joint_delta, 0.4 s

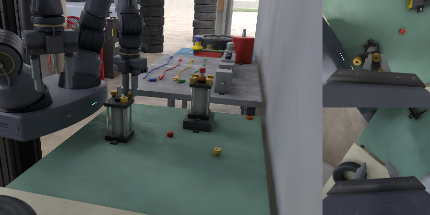R joints -38 -7 -39 120 -27 68 45, 311 -290 275, 0 0 -100, 57 82 0, 60. L joints -35 26 -6 126 -23 40 -53, 317 73 161, 0 0 -100, 98 -18 0, 23. Torso joints 538. Base. Camera 814 -864 473, -36 88 -33, 92 38 3

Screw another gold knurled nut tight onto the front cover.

R500500500499500501500500 L613498629503418520023477 B500500500
